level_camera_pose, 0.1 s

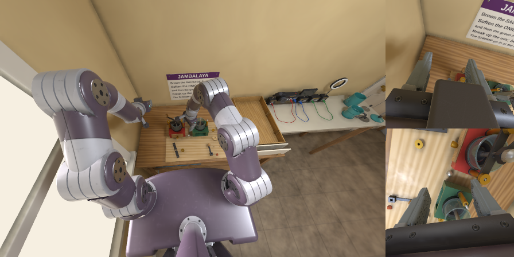R -34 747 486, -17 98 7, -58 -16 80, 70. L -272 542 500, -13 57 81, 99 0 15, 60. Base. Camera 1838, 0 85 52, 100 0 0
R492687371483598507442484580070 L432635375487557581599500515060 B500500500

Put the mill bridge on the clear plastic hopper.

R485695366492600502419492558066
